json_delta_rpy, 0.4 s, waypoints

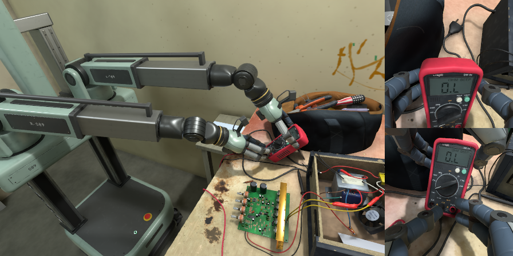R 778 218 805, 65 54 -54, 68 -73 9, 16, tips 0 -17 145, 12 16 146, -12 16 146. L 849 274 833, 57 10 -82, 35 -93 14, 70, tips 0 45 145, 12 -43 146, -12 -41 147. Camera 933 -313 1288, -52 64 -56, 83 53 -17

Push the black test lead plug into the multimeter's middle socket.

{"right": {"position": {"x": -27.6, "y": -25.4, "z": 18.2}, "rotation": {"roll": -9.9, "pitch": -6.4, "yaw": 7.8}, "grip": 0.14, "thumb": {"thumb_x": 0.0, "thumb_y": -0.8, "thumb_z": 0.5}, "index": {"index_x": 0.0, "index_y": -0.1, "index_z": -0.1}, "middle": {"middle_x": 0.0, "middle_y": 1.0, "middle_z": 0.0}}, "left": {"position": {"x": -0.6, "y": 0.0, "z": 0.8}, "rotation": {"roll": -0.1, "pitch": 0.0, "yaw": -0.1}, "grip": 0.67, "thumb": {"thumb_x": 0.0, "thumb_y": 6.1, "thumb_z": 0.5}, "index": {"index_x": 0.0, "index_y": -7.9, "index_z": 0.1}, "middle": {"middle_x": 0.0, "middle_y": -8.0, "middle_z": 0.0}}}
